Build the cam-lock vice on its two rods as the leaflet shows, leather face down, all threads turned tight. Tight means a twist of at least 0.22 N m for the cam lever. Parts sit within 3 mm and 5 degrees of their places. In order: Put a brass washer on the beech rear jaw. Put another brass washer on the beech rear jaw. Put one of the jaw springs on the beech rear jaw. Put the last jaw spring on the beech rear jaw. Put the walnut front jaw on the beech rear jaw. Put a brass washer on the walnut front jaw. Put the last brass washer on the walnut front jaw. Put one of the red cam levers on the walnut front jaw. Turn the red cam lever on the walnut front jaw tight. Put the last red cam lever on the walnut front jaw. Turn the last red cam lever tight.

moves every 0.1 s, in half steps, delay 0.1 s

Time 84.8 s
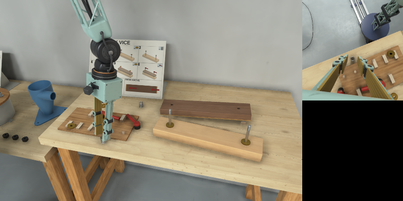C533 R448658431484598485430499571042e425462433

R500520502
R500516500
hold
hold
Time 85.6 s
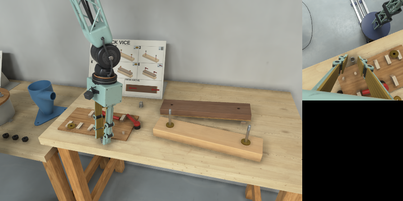C533 R448661431485598486430500571037e427466433

hold
hold
hold
hold
hold
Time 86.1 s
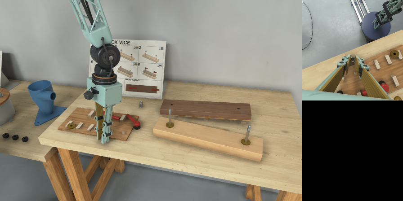C533 R448662431485598486430500571019e427466433

R506480499
R518460498
R556448494500492502500
R598452491502484502500
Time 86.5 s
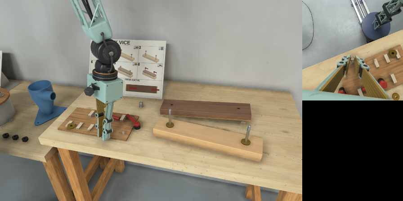C533 R451656431486598486430500571019e425463432

R623456487504470502500
R629458486506458497500
R631460486507446493500
R633462485505440493500
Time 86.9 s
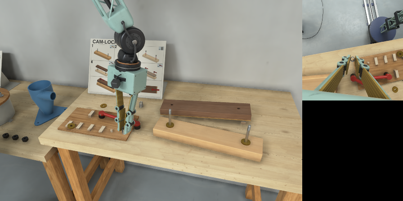C533 R475647429487598486415496552019e426462426

R633464483505438491500
R633466485503438492500
R633466485503438492500
R633468485501438492500
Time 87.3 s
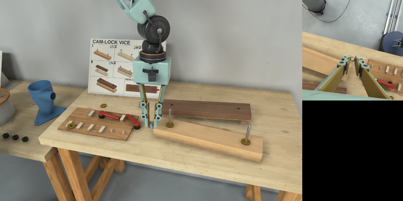C533 R502639426495599487401497511019e430465422

R633470485501438492500
R635470485499438492500
R637472485497438490500
R637474485497436490500
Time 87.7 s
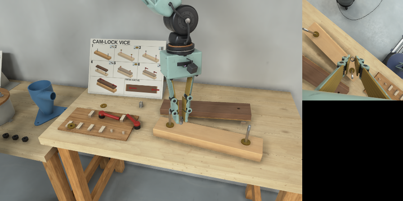C533 R529632423502599487405498468019e435473418

R635476485495436490500
R637480485495440490500
R637484485495448490500
R635486483495456490500
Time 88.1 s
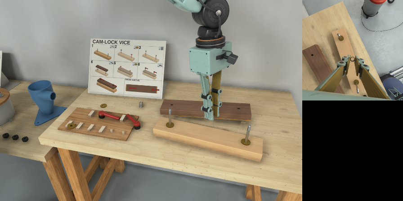C533 R556627420510599488427499431019e443486416

R619496485497470490500
R597504489497484490500
R564512493497492492500
R536516496
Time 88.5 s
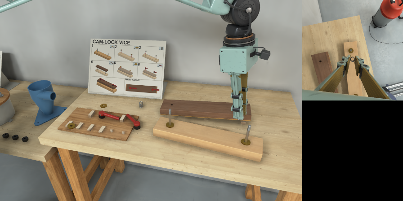C533 R578626418514598488441499419019e452508414

R514514498
hold
hold
hold
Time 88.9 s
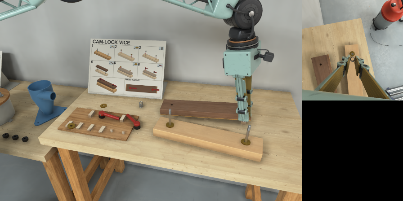C533 R581628417516598488442499419019e454514414

hold
hold
hold
R511504493
R521508488
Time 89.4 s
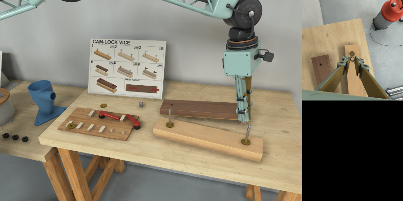C533 R581628417516598488442499419019e454514414

R525512485
R519512488
R511508493
R506510497
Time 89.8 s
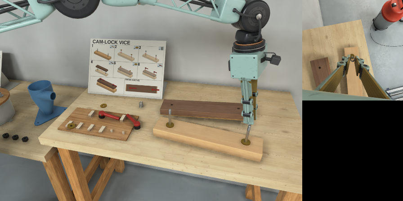C533 R585630415516598488442499419019e457523412

R502510500500500498500
R500510502
R500510500
R500508500
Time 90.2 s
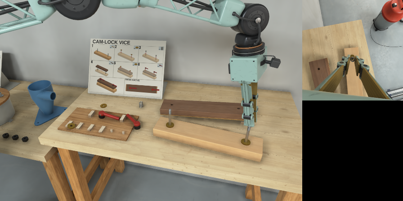C533 R585632415516598488442500419019e457524412

hold
hold
hold
R500514500
R500528500
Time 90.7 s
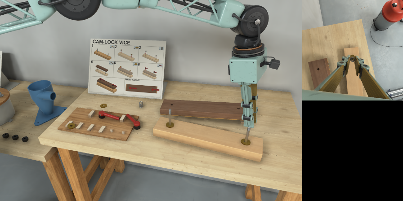C533 R585633415517598488442500419019e457524412

R500542500
R500546500
R500548500
R502546500
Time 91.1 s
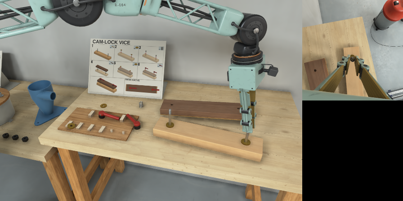C533 R585640415516598488442500419019e458529412

R500540500
R500534500
R500524500
R500514500500500500516
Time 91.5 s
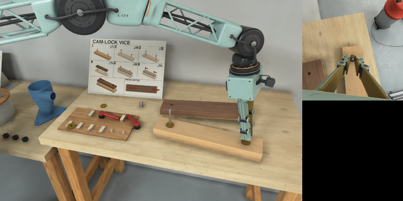C533 R585649415516598488442499419019e459534412

hold
R500502500
hold
hold
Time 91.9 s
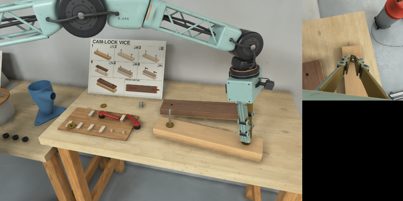C533 R585650415516598488442499419019e459535412

hold
hold
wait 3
R500480500
R500456502
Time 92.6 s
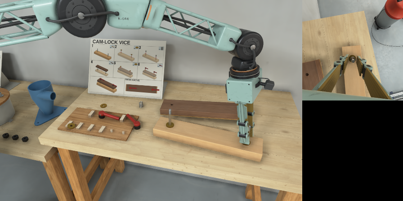C533 R585650415516598488442499419035e459535412

R496418504
R489400509
R463416526500498502500
R439450545
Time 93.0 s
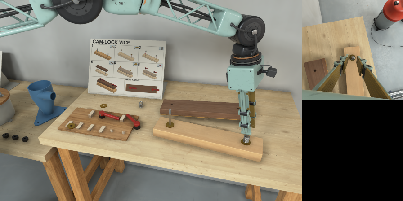C533 R585637415517598488442500419035e457524413

R420482561500496504500
R409492572501492506500
R400500577503490510500
R396508580503490512500
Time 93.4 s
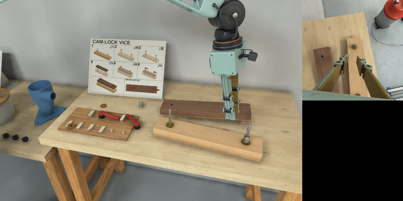C533 R570630427517598489445500417035e449500419

R396514580503490512500
R398518582503488512500
R398520582503488512503
R398522580503488512500
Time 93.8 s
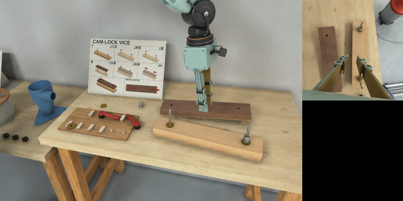C533 R549632443513599492452499413035e440485428

R398522580505488511500
R398524580505488511500
R400526579505488511500
R400530579505488511500
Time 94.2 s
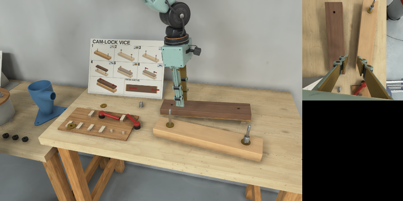C533 R528637459509599495459499409038e433477437

R400530579505488511500
R400530577505488511500
R402534577505488510500
R404536577505490510500
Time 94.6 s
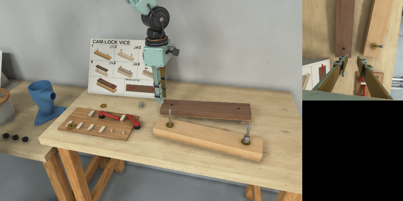C533 R507643475504600498467499405038e427473447

R409536572503492508500
R426536560
R446534544502498504500
R470528523
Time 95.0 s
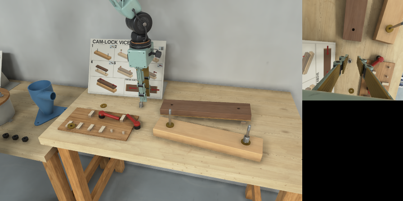C533 R488650490502600499473499404038e422472457

R487520509
R496512502
hold
hold
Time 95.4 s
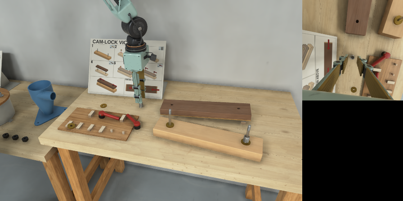C533 R484654493501600500473500404038e422474460

hold
R502512502
R502524502
R502532502
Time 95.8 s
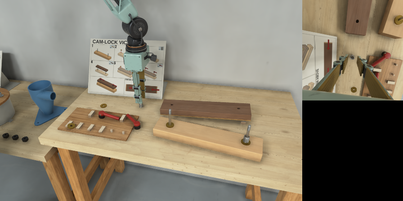C533 R484655493500600500473500404038e422475460

R500528500
R500520500
R500514500
hold
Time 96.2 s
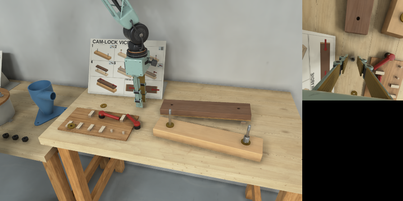C533 R484661493500600500473500404038e425479461

hold
hold
R500500500500500500472
hold
hold
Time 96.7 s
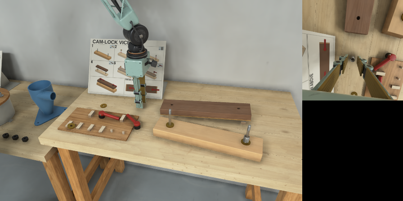C533 R484661493500600500473500404038e425480461

hold
hold
hold
hold
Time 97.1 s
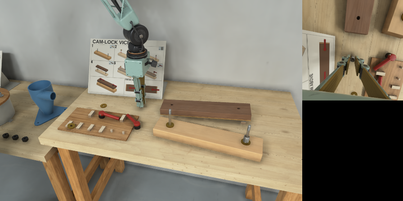C533 R484661493500600500473500404019e425480461

hold
R502480498
R505458491
R522432465500506500500
R539424435500512502500
R553420414500518504500
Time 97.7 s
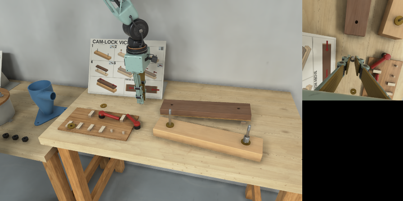C533 R486654490501600500472500404019e423474458

R558424407500522502500
R560430407498526500500
R560432405498526500500
R562438403498524500500
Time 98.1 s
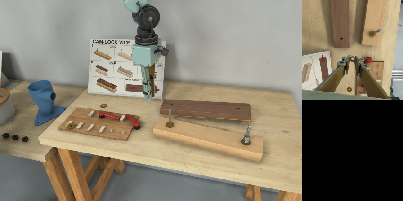C533 R498638472500600501457501409019e424466442

R562446403498522500500
R555464414496518500500
R547478429496512498500
R531500454
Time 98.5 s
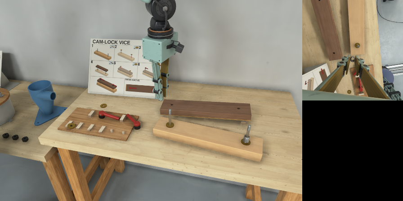C533 R510626453499600502444501417019e426463429

R516514476
R505514491498500498500
hold
hold
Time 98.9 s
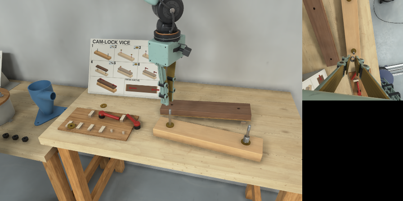C533 R514627446499600500442500419019e428465425

hold
hold
hold
hold
R507504493
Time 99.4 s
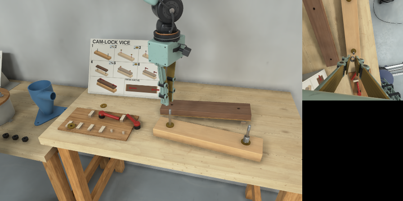C533 R514627446500600500442500419019e428464425

R515508486
R516510484
R513510489
R507508493
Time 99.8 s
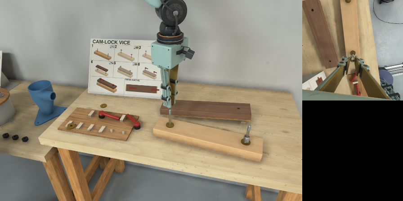C533 R517629444499600500442500419019e430467424

R504508498500500498500
R500508500
R498510500
R500510500
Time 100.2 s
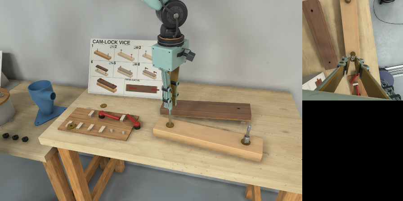C533 R517631443500600500442500419019e431468424

R500510500
hold
hold
hold
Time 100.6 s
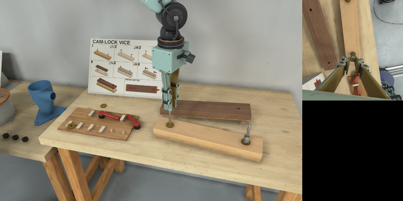C533 R517632443500600500442500419019e432469424

R500514500
R500528500
R500542500
R500546500
R500546500
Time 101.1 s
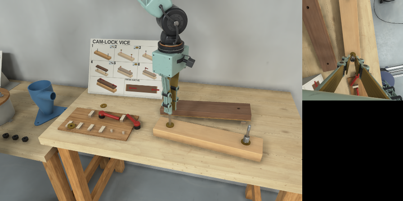C533 R517637443499600500442500419019e434472424

R500546500
R500540500
R500534500
R498524500
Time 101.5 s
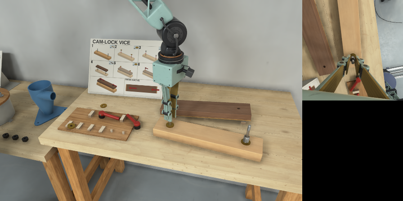C533 R517646443500600500442500419019e437478425

R500516500500500500516
hold
hold
hold
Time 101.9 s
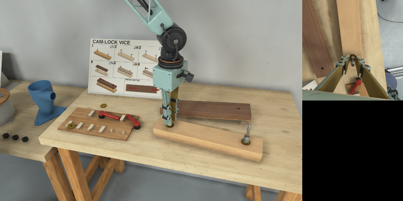C533 R517650443499600500442500419032e438480425

hold
hold
hold
R500482500
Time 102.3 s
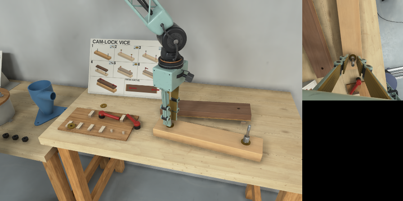C533 R517650443499600500442500419035e438480425

R500460500500500500503
R500422500
R504400502500496500517
R515384508500492498500
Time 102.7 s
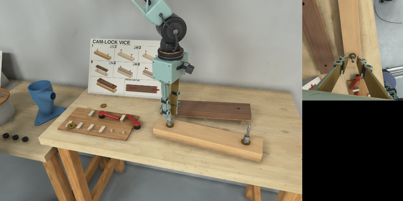C533 R518639443500600500442500419042e435475425

R530386517498486498521
R556404532498484498500
R581428543498482498525
R598460552498480498500
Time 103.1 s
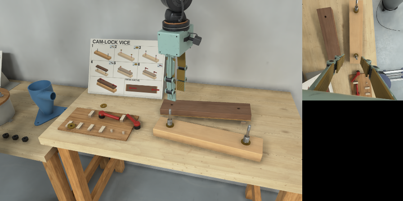C533 R525617448503600500450501413072e429465425

R609486557498480496525
R611506560498480496500
R609520559499482494523
R598530554499484492500
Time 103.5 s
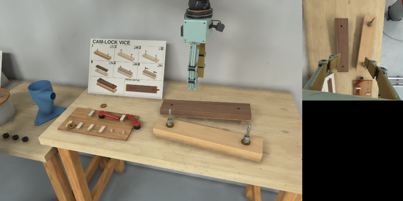C533 R547614459502600498463499407106e438481431

R588534547501486492500
R575540540501488492504
R564550531501492494500
R545552523501494494500
